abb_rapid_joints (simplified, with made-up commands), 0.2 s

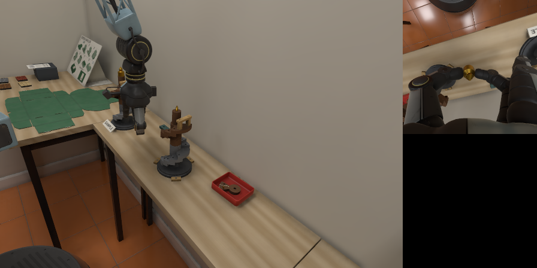R joints 33 26 11 131 -5 23 -73, 511 -181 114, 4 4 -100, 58 82 5, 21, tips 0 -25 158, 30 105 172, 0 19 160, -30 99 175. Torso joints 523. Camera -22 -760 550, 74 44 -50, 55 -83 9
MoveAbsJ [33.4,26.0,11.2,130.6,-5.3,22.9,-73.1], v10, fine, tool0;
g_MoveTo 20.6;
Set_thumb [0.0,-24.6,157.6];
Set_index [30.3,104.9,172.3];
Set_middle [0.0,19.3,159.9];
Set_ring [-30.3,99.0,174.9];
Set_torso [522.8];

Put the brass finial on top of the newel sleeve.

MoveAbsJ [37.9,21.2,15.4,128.5,-5.6,30.9,-81.4], v300, fine, tool0;
g_MoveTo 5.9;
Set_thumb [0.0,-19.9,156.1];
Set_index [30.3,108.3,170.0];
Set_middle [0.0,11.5,156.8];
Set_ring [-30.3,98.5,175.1];
